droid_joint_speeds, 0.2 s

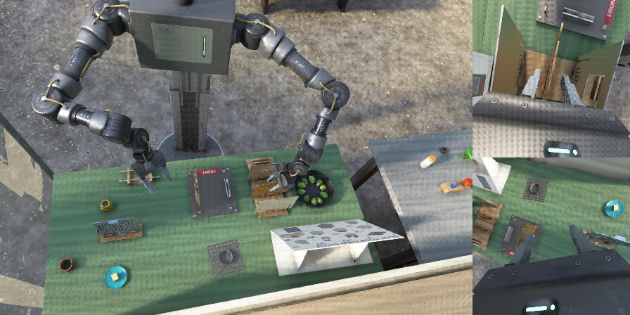R joints 74 26 -81 105 -63 -32 -66, 574 -55 318, 43 38 -82, 66 -75 0, 70. L joints 74 59 -120 84 -30 15 -141, 465 416 126, 8 -41 -91, -98 -20 0, 40. Torso joints 944. Base. Camera 1062 110 1460, -48 9 -87, -1 99 11

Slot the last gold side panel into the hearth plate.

[0.00, 0.00, 0.00, -0.01, 0.00, 0.00, -0.01, 0.36, 0.00, -0.01, 0.00, -0.02, 0.00, 0.02, 0.00, 1.00, 0.000, 0.000, 0.000, 0.00]
